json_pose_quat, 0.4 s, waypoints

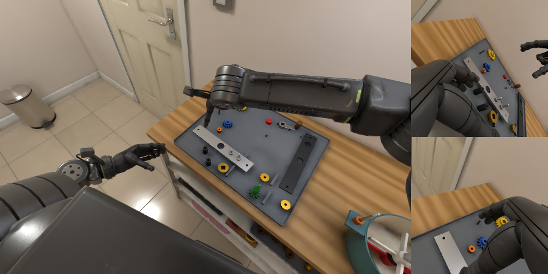R 470 177 185, -7 24 -97, 97 23 -2, 81, tips 13 -11 103, 20 88 104, 5 89 105, -9 33 55, -18 32 50. L 299 266 126, 29 -96 -3, -89 -29 36, 81, tips 13 10 103, 18 -89 104, 3 -90 105, -11 -90 102, -24 -88 86. Base. Camera 119 32 580, 54 24 -81, 41 -91 0
{"right": {"position": [0.470, 0.177, 0.185], "rotation": [0.103, -0.617, -0.777, -0.070], "gripper": 0.081, "thumb": [0.013, -0.011, 0.103], "index": [0.020, 0.088, 0.104], "middle": [0.005, 0.089, 0.105], "ring": [-0.009, 0.033, 0.055], "little": [-0.018, 0.032, 0.050]}, "left": {"position": [0.299, 0.266, 0.126], "rotation": [0.509, 0.646, -0.314, 0.474], "gripper": 0.081, "thumb": [0.013, 0.010, 0.103], "index": [0.018, -0.089, 0.104], "middle": [0.003, -0.090, 0.105], "ring": [-0.011, -0.090, 0.102], "little": [-0.024, -0.088, 0.086]}, "base": [0.000, 0.000, 0.000]}

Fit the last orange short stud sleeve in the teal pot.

{"right": {"position": [0.495, 0.172, 0.185], "rotation": [0.071, -0.540, -0.838, -0.038], "gripper": 0.056, "thumb": [0.012, 0.003, 0.105], "index": [0.020, 0.067, 0.105], "middle": [0.005, 0.071, 0.106]}}
